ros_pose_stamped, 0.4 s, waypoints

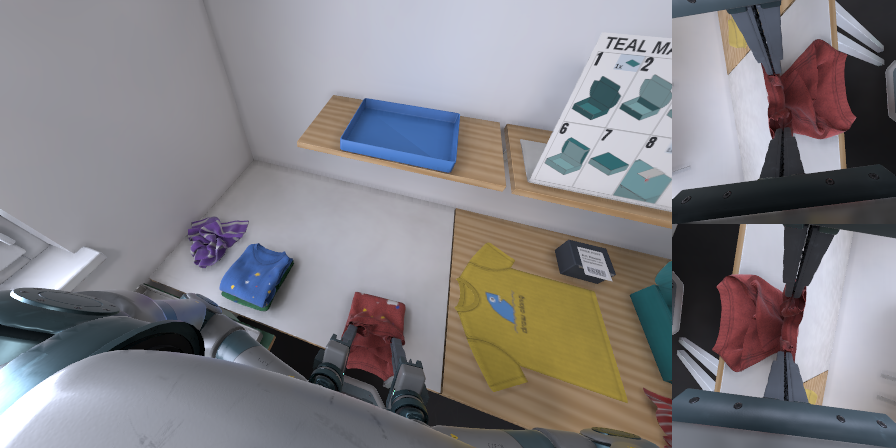R 314 -85 873, 76 13 -63, 64 1 77, 2. L 310 38 872, 77 -11 -63, -64 -1 -77, 2. Base. Head 18 52. Camera 124 23 1595, 58 19 -79, 31 -95 0
right_pose: {position: {x: 0.3139, y: -0.0852, z: 0.8725}, orientation: {x: 0.616, y: 0.661, z: 0.342, w: 0.259}}
right_gripper: {position: 0.0023}
left_pose: {position: {x: 0.3101, y: 0.0379, z: 0.8724}, orientation: {x: -0.627, y: 0.650, z: -0.338, w: 0.265}}
left_gripper: {position: 0.0023}
base: {forward: 0.0000, left: 0.0000, turn_left: 0.000}
head: {pan: 0.315, tilt: 0.909}

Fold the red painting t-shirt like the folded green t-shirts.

right_pose: {position: {x: 0.3319, y: -0.0849, z: 0.9305}, orientation: {x: 0.624, y: 0.669, z: 0.325, w: 0.239}}
right_gripper: {position: 0.0011}
left_pose: {position: {x: 0.3279, y: 0.0386, z: 0.9315}, orientation: {x: -0.638, y: 0.655, z: -0.320, w: 0.249}}
left_gripper: {position: 0.0010}
